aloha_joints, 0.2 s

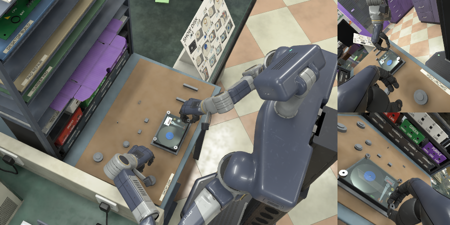R joints 57 31 -114 130 -4 -98 62, 338 -77 930, 0 0 -100, 100 3 0, 6, tips 14 36 123, 23 57 125, 6 57 125, -10 43 56, -22 42 51. L joints 64 84 -98 95 119 -71 -76, 403 203 984, 0 0 -100, 17 99 0, 24, tips 15 -27 124, 24 -66 125, 7 -66 125, -10 -40 66, -21 -39 60. Torso joints 636. Base. Camera 129 654 2359, 18 -45 -88, -91 -42 3
[1.113, 1.460, -1.703, 1.662, 2.073, -1.242, -1.323, 0.25, 0.015, -0.027, 0.124, 0.024, -0.066, 0.125, 0.007, -0.066, 0.125, -0.010, -0.040, 0.066, -0.021, -0.039, 0.060, 1.002, 0.543, -1.982, 2.268, -0.078, -1.704, 1.074, 0.06, 0.014, 0.036, 0.123, 0.023, 0.057, 0.125, 0.006, 0.057, 0.125, -0.010, 0.043, 0.056, -0.022, 0.042, 0.051, 0.636, 0.000, 0.000, 0.000]

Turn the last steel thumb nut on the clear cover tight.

[1.112, 1.459, -1.703, 1.661, 2.073, -1.242, -1.323, 0.25, 0.016, -0.027, 0.124, 0.024, -0.066, 0.125, 0.006, -0.067, 0.125, -0.010, -0.040, 0.065, -0.021, -0.039, 0.060, 1.038, 0.594, -1.993, 2.278, -0.007, -1.631, 1.018, 0.09, 0.014, 0.034, 0.124, 0.023, 0.059, 0.125, 0.006, 0.059, 0.125, -0.011, 0.043, 0.056, -0.022, 0.042, 0.051, 0.636, 0.000, 0.000, -0.001]
